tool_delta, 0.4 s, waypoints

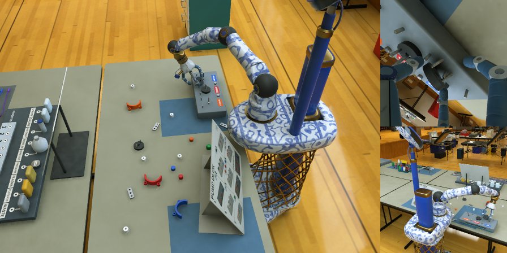R 18 1289 1591, 48 87 -10, -26 25 93, 76, tips 0 -46 147, 40 23 146, -40 23 146. Base. Camera 2166, -1 73 69, 100 1 0

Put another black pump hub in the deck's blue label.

R500500500499500499494t500506500i500499500m503498500 B500500500
